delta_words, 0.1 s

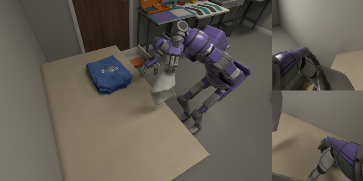R 109 767 886, -5 98 -22, -94 -12 -33, 93, tips 15 -7 124, 21 101 125, 4 102 125, -12 102 122. L 169 497 618, -12 89 -43, 25 45 86, 1, tips 17 -39 123, 20 -57 126, 4 -54 124, -13 -50 122. Base. Camera 1697, 1 73 69, 100 -2 0

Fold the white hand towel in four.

R right 11 down 1 near 13 tipnear 7 cw 4 tipleft 1 close 6t500502500i500498500m500499500r500498500 L left 2 down 4 tipnear 1 ccw 1 close 1t501483493i499513495m500504498r500500500 B500500500
